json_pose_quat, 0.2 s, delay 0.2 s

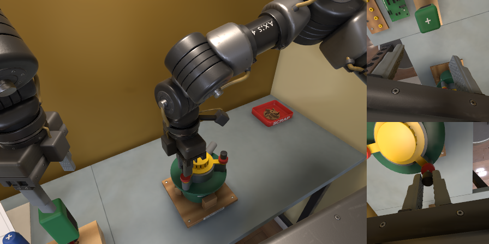R 401 99 989, 0 0 -100, -100 -7 0, 17. L 386 345 1094, 0 0 -100, 90 -43 0, 74. Camera 70 231 1432, 71 -29 -65, -41 -91 -4
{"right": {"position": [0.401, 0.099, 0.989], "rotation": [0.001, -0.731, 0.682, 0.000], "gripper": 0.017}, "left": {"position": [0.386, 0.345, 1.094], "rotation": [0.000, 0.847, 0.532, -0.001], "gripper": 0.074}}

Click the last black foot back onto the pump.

{"right": {"position": [0.400, 0.099, 0.986], "rotation": [0.001, -0.732, 0.682, -0.001], "gripper": 0.000}, "left": {"position": [0.385, 0.346, 1.094], "rotation": [0.001, 0.847, 0.532, 0.000]}}
